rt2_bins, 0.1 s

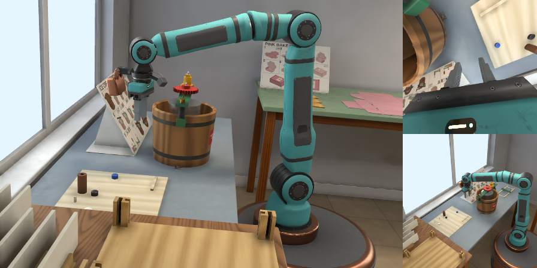R 616 224 203, 0 -1 -100, 11 99 -1, 40. Base. Camera 168 1664 645, 15 -94 -31, -98 -18 8

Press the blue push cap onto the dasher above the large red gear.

0 133 142 113 128 128 138 162 128 128 128
